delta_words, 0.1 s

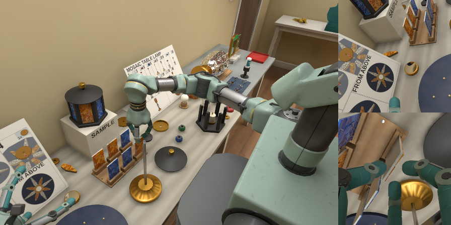R -93 642 677, 0 100 0, 83 0 -57, 23, tips 0 -20 146, 17 10 147, -17 10 146. L -304 529 325, 13 30 94, 99 2 -14, 142, tips 0 82 147, 71 -41 147, -71 -41 147. Base. Camera 767, 3 60 80, 100 -4 0

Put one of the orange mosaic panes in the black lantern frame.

R left 1 down 20 tipaway 0 open 1t500500500i500500500m500500500 L right 0 tipaway 0 B500500500
